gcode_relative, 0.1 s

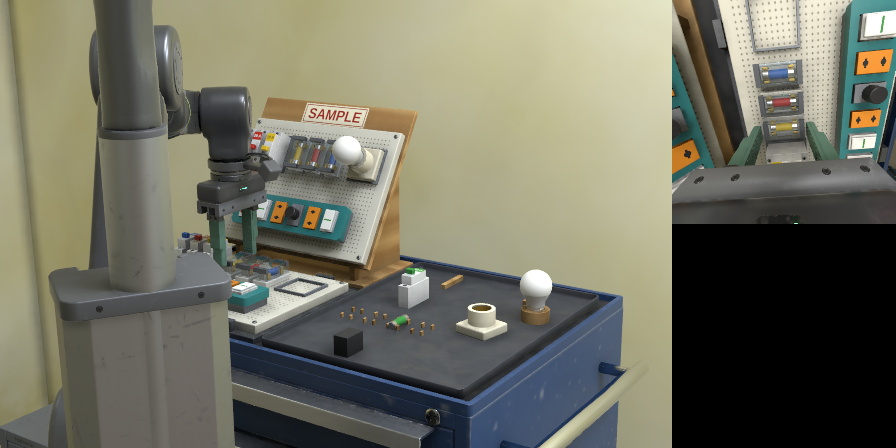R 596 -279 60, 1 0 -100, -54 84 -1, 59. Base. Camera -986 140 547, 90 -34 -26, -36 -93 -2

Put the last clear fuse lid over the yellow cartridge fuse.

G91 G1 X0.0 Y0.0 Z0.0 A0.0 B0.0 C0.0 S65.2
